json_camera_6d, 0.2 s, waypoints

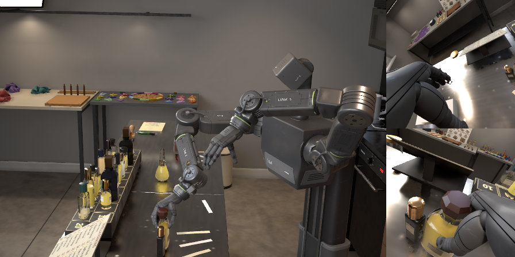R -103 338 1679, -8 99 -13, -100 -7 4, 29, tips 13 19 104, 18 62 105, 3 61 105, -11 58 102, -24 58 92. L 83 103 1453, -2 96 28, 93 -9 37, 81, tips 13 10 103, 18 -89 104, 3 -89 105, -11 -90 102, -24 -88 86. Base. Camera 1810, 2 -96 -28
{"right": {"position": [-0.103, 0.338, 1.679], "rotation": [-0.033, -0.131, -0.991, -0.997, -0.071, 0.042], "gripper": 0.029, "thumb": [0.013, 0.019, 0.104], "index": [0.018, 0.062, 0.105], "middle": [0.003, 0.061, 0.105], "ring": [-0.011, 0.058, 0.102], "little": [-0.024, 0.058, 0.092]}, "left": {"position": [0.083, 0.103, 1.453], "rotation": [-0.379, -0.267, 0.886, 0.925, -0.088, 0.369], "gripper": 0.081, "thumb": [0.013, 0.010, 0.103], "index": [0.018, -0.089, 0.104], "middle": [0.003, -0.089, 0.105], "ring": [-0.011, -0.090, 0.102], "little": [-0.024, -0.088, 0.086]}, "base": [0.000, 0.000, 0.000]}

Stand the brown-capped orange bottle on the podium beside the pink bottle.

{"right": {"position": [-0.103, 0.338, 1.679], "rotation": [-0.033, -0.130, -0.991, -0.997, -0.071, 0.042], "gripper": 0.014, "thumb": [0.017, 0.059, 0.084], "index": [0.017, 0.035, 0.096], "middle": [0.004, 0.046, 0.100], "ring": [-0.010, 0.051, 0.101], "little": [-0.024, 0.055, 0.092]}, "left": {"position": [0.083, 0.103, 1.453], "rotation": [-0.379, -0.266, 0.886, 0.925, -0.088, 0.369], "gripper": 0.081, "thumb": [0.013, 0.010, 0.103], "index": [0.018, -0.089, 0.104], "middle": [0.003, -0.089, 0.105], "ring": [-0.011, -0.090, 0.102], "little": [-0.024, -0.088, 0.086]}, "base": [0.000, 0.000, 0.000]}
